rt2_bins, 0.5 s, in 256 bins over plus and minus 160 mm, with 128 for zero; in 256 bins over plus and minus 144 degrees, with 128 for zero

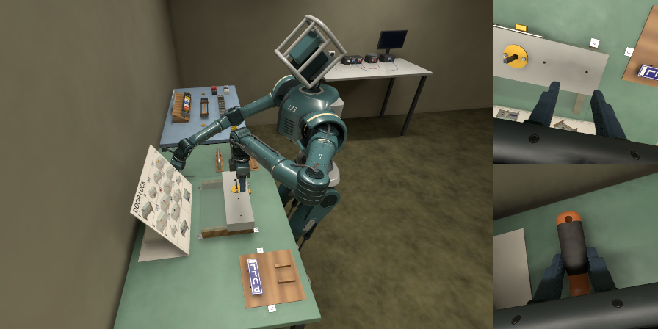R 709 -112 19, 56 5 -83, 0 -100 -6, 31. L 355 251 226, 0 0 -100, 0 100 0, 42. Base. Camera 430 1019 887, -10 -80 -59, -99 13 -1

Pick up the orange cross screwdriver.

0 92 116 198 129 127 131 255 128 128 128 128 128 128 157 128 128 128
